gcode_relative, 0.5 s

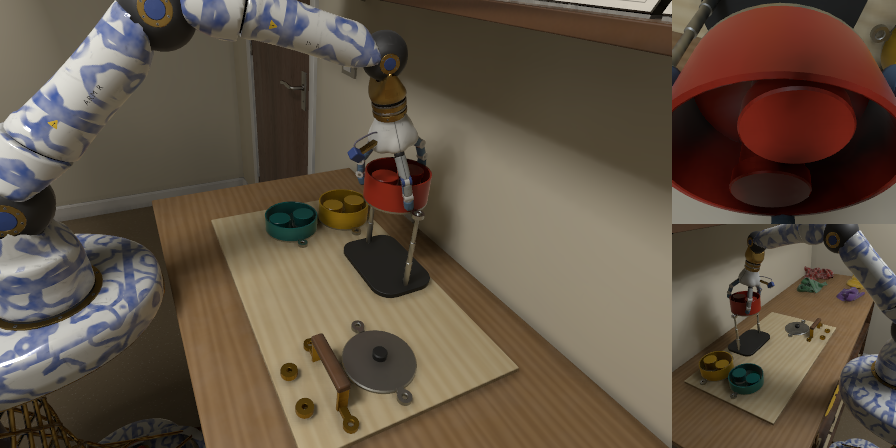R 688 -47 227, 29 7 -95, 26 95 15, 126, tips 0 -73 147, 62 34 147, -61 34 147. Base. Camera 242 -639 589, 39 74 -54, 90 -44 5

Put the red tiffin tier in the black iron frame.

G91 G1 X0.2 Y-0.1 Z-71.1 A0.0 B0.0 C0.0 S111.5
